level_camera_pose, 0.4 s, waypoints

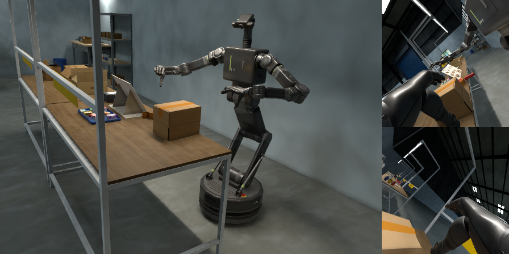R -183 372 2055, 1 56 -83, 9 -82 -56, 96, tips 15 -12 123, 21 103 125, 4 106 125, -13 107 122, -28 103 103. L 264 435 1827, -44 78 44, 56 62 -55, 96, tips 15 12 123, 21 -106 124, 4 -107 126, -13 -107 122, -28 -104 102. Base. Camera 1491, 2 32 95, 100 -5 0
R454593764501556417509418444096t500500500i500500500m500500500r500500500l500500500 L566609707456578544556562445096t500500500i500500500m500500500r500500500l500500500 B500500500

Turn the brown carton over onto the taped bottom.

R455593764501556417509418444096t500499500i500503499l500501499 L567608707456578544556562445096r500502500 B520497490
